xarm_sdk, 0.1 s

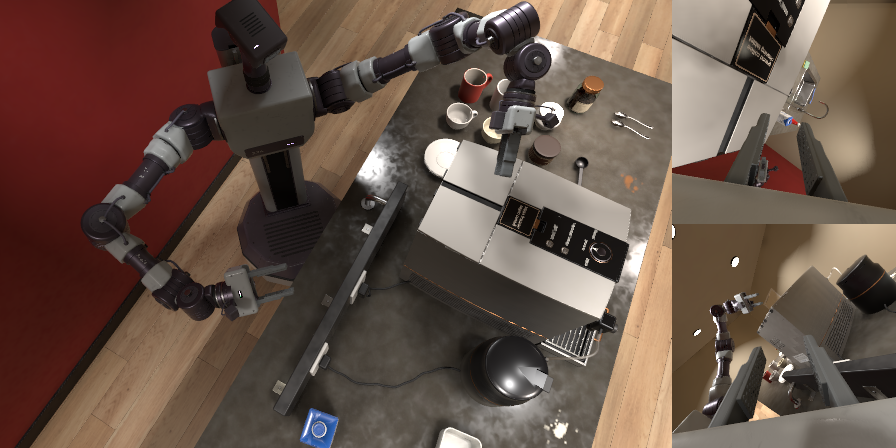R 587 -56 284, 8 99 14, 82 1 -58, 50. L 555 435 460, 73 -37 -57, 50 -26 82, 36. Camera 905 -29 1268, -39 11 -91, 29 96 -1
right.set_servo_cartesian([586.6, -56.0, 284.1, -76.4, -53.4, -15.9])
right.set_gripper_position(409)
left.set_servo_cartesian([555.3, 434.6, 459.9, 124.6, -0.1, 63.0])
left.set_gripper_position(296)

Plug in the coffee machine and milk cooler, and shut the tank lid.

finish()
